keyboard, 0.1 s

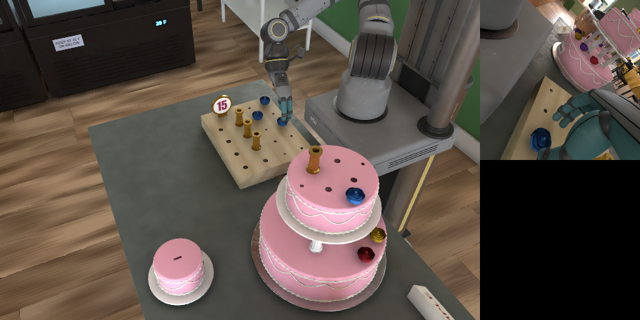R 110 724 917, 0 100 0, 13 0 -99, 38, tips 12 14 105, 20 65 106, 5 65 105. Base. Camera 1571, -1 70 71, 100 2 0

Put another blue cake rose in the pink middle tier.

> f7 x1 thumb 0 2 0 index 0 -1 0 middle 0 -1 0
